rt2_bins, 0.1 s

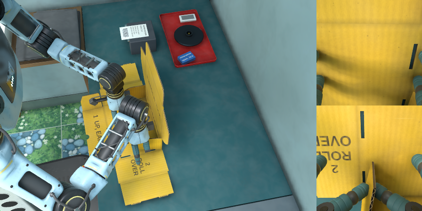R 406 -113 45, 1 0 -100, -1 100 0, 99, tips 18 -57 131, 19 57 131, -19 8 126, -19 -7 125. L 366 47 14, 0 0 -100, 0 100 0, 112, tips 18 66 131, 19 -67 131, -19 -67 131, -19 66 131. Base. Camera 346 -615 1022, 14 54 -83, 97 -26 -1

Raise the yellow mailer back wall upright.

0 128 129 122 128 128 128 30 128 128 128 128 128 128 128 128 128 128 128 128 128 128 128 128 128 128 23 128 128 128 128 128 128 128 128 128 128 128 128 128 128 128
